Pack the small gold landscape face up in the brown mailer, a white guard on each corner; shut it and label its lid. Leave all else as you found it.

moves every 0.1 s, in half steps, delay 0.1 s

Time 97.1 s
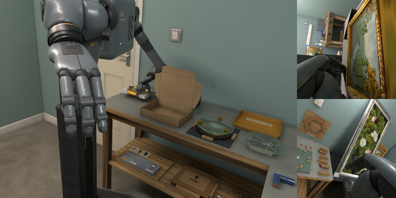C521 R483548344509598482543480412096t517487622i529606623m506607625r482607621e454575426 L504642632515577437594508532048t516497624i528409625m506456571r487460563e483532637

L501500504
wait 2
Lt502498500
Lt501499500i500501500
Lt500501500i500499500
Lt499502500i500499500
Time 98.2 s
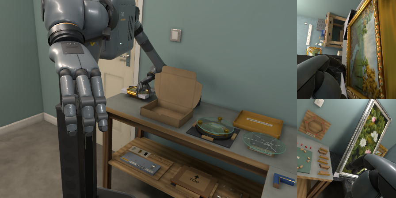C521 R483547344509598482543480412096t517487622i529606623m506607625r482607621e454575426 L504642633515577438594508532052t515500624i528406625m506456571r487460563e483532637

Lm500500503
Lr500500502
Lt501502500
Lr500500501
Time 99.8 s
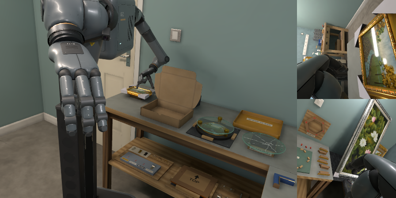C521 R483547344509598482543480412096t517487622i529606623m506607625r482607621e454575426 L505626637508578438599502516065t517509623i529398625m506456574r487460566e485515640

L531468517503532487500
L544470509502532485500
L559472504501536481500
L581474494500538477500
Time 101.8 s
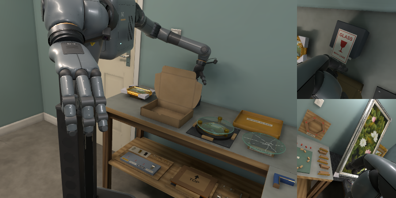C521 R483547344509598482543480412096t517487622i529606623m506607625r482607621e454575426 L591611601506570429547435440065t517509623i529398625m506456574r487460566e513534628

L568492419492512484500
L565490417492512484500
L561490414492514485500
L558490413493514487500
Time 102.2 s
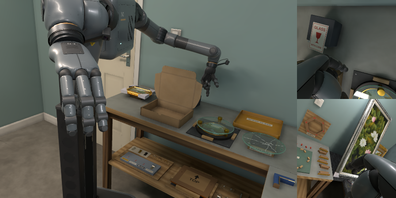C521 R483547344509598482543480412096t517487622i529606623m506607625r482607621e454575426 L606609583506564424533426441065t517509623i529398625m506456574r487460566e523540619

L553490410493514487500
L550488405493516487500
L545488404493516487500
L541486403495516487500
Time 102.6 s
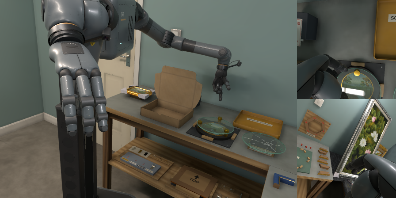C521 R483547344509598482543480412096t517487622i529606623m506607625r482607621e454575426 L618606563503559420519421442065t517509623i529398625m506456574r487460566e533543607

L534486400495518487500
L528486398495522489500
L521488398497524488500
L514488395499526488500e530490439
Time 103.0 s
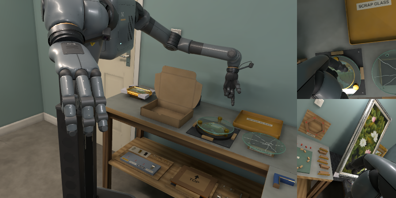C521 R483547344509598482543480412096t517487622i529606623m506607625r482607621e454575426 L626603541495556417503417444065t517509623i529398625m506456574r487460566e542543593

L503494398501530487500e525488444
L490502414507534486500
L482510439511534487500
L481512466510526491500
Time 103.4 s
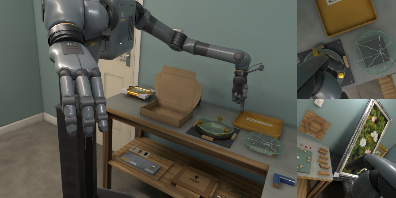C521 R483548344509598482543480412096t517487622i529606623m506607625r482607621e454575426 L626602519482558421482419445065t517509623i529398625m506456574r487460566e547541581

L485512489509516494500
L491508498503508497500
hold
L500500500500500500500
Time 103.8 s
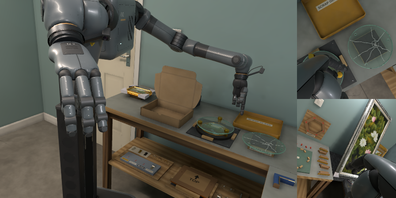C521 R483547344509598482543480412096t517487622i529606623m506607625r482607621e454575426 L623605515474564428470423443065t517509623i529398625m506456574r487460566e547542578

hold
hold
Lt517492502i501493498m500500505r500500502
Lt547463496i502479490m500489531r500501516
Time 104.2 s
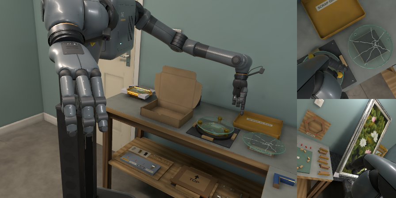C521 R483547344509598482543480412096t517487622i529606623m506607625r482607621e454575426 L623605515474564428470423443065t517509623i529398625m506456574r487460566e547542578

Lt559434479i504465477m500447550r499475546
Lt538415460i504467476m500403528r494424546
Lt498421455i502480483m500403494r492403517
Lr492420484
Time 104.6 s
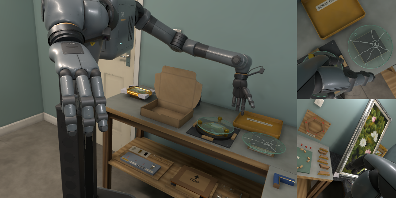C521 R483547344509598482543480412096t517487622i529606623m506607625r482607621e454575426 L623605515474564428470423443045t580449605i532368608m506407626r486436614e547542578

Lt482477487i500497496
Li500497496r499488488
Lt494496498r500497496
Rt517509502i501507497m500503500r500501500 Li500499498m500499499
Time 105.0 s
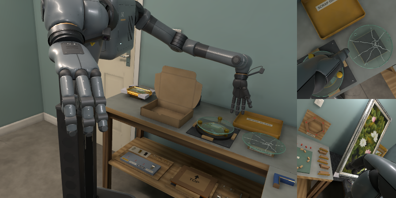C521 R483547344509598482543480412096t517487622i529606623m506607625r482607621e454575426 L623605515474564428470423443029t563399575i533359598m506348602r478357598e547542578

Rt548538497i502518491m500516497r499508497
Rt560568480i503530480m500532489r498520491
Rt539588460i503529478m500532485r497525486
Rt497582454i502518484m500528481r497526482
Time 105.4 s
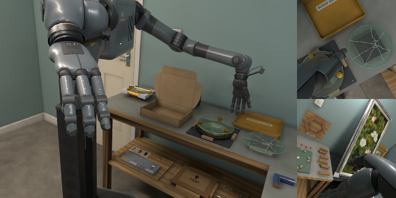C521 R483547344509598482543480412088t563520620i531623615m506624622r481616618e454575426 L623605515474564428470423443028t558397574i533358596m506347601r478356597e547542578

Rt478553469i501506493
Ri500503496m500509491r499509491
Rr499505495
Rt495503499 B499500499
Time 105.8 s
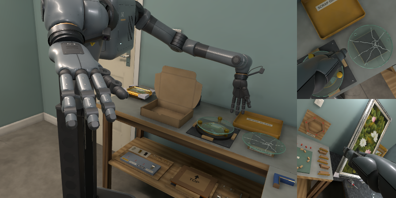C521 R483547344509598482543480412029t563600575i533640599m506652603r478641600e454575426 L623605515474564428470423443028t558397574i533358596m506347601r478356597e547542578

Ri500501499 B490500490
Rr500500499 B475501474
R488498501r500501498 L493494498 B462502457
Rr500500499 B458502452
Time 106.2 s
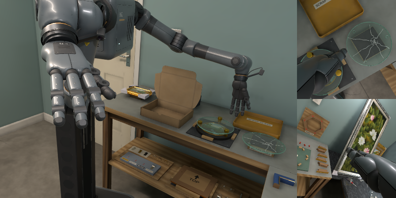C521 R475548344507598481541480411028t558603574i533643597m506653601r478644597e446575427 L620606511471563428469423444028t558397574i533358596m506347601r478356597e545542576

R475498500 B463502460
Rr500499501 B475501476
L514510505 B493500491
R535500501 L524518506 B510500493
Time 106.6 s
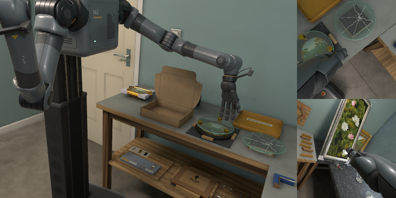C521 R431547347507598480528479406028t558603574i533643597m506653601r478644596e419575432 L598603493463564433460424449028t558397574i533358596m506347601r478356597e536542568

B523500478
R511504493 L508508492 B533499457
R489506490 B542498441
R483506492 L489492488 B550497432
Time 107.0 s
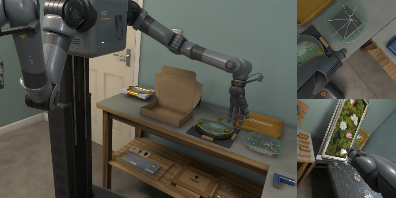C521 R435547345504598480524479405028t558603574i533643597m506653601r478644597e422575430 L608606482459563434459423451028t558397574i533358596m506347601r478356597e546542559

B555496429
R508500498 L506506499 B557496428
B556496431
B552496437
